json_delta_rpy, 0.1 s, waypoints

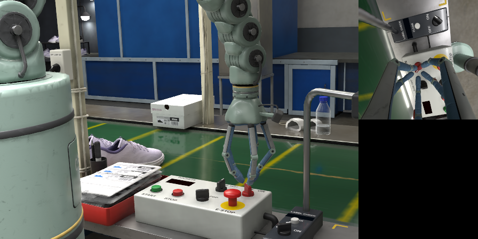R 535 174 907, 0 0 -100, -93 37 0, 19, tips 0 -14 190, 22 -7 191, 8 11 191, -11 15 191, -18 -6 191. Camera 156 -912 1300, 19 96 -21, 98 -21 -5

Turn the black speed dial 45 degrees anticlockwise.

{"arm": {"position": {"x": -13.9, "y": 14.2, "z": 9.0}, "rotation": {"roll": 0.0, "pitch": 0.0, "yaw": -9.5}, "grip": 0.25, "thumb": {"thumb_x": 0.0, "thumb_y": -15.0, "thumb_z": 1.0}, "index": {"index_x": 11.4, "index_y": -3.5, "index_z": 0.3}, "middle": {"middle_x": 9.0, "middle_y": 12.0, "middle_z": 1.0}, "ring": {"ring_x": -6.9, "ring_y": 9.5, "ring_z": 0.3}, "little": {"little_x": -12.0, "little_y": -4.0, "little_z": 1.0}}}
